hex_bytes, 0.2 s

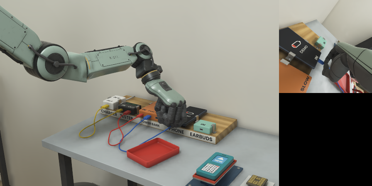R 85 503 1118, -5 99 -9, 77 -2 -64, 0, tips 20 48 130, 25 63 132, 8 54 76, -14 52 67. Base. Camera 543, -1 32 95, 100 3 0

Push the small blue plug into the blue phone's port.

7F87FD80B800800800FFF7F278F8447EC87583E80080581680D7F2826800800800
